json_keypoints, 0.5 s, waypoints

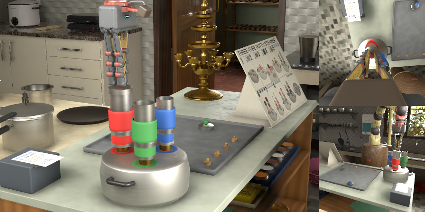R 606 450 294, -1 0 -100, 1 -100 0, 16. Base. Camera -153 1505 571, 50 -82 -26, -85 -52 -1
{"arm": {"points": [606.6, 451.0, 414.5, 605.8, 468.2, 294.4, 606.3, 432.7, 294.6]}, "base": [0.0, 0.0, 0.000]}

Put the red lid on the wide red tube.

{"arm": {"points": [606.7, 450.5, 414.5, 605.9, 473.3, 294.4, 606.5, 426.7, 294.6]}}
